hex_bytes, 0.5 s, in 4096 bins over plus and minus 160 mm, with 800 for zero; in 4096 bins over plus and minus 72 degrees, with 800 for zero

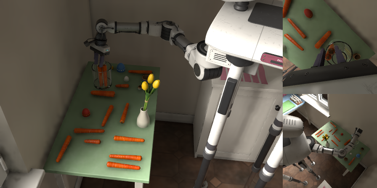R -219 969 1341, -13 98 -18, -75 2 66, 31. Base. Camera 1161, 2 67 75, 100 -3 0

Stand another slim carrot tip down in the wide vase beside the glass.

CCA57190776F83795AAB6800800800
